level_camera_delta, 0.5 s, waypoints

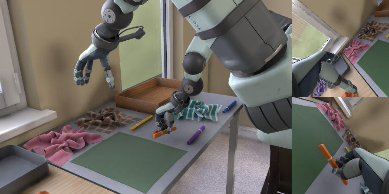R 48 430 877, 0 100 1, -82 0 57, 10, tips 12 26 104, 18 48 106, 3 48 105, -11 45 102. L -136 198 701, 0 100 0, 82 0 -57, 81, tips 13 10 103, 18 -89 104, 3 -89 105, -11 -90 102. Base. Camera 1223, -1 33 94, 100 4 0

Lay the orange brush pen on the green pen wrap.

R442508418500503500490t502512497i499492497m500497499r500500500 L501500500500500500500 B500500500
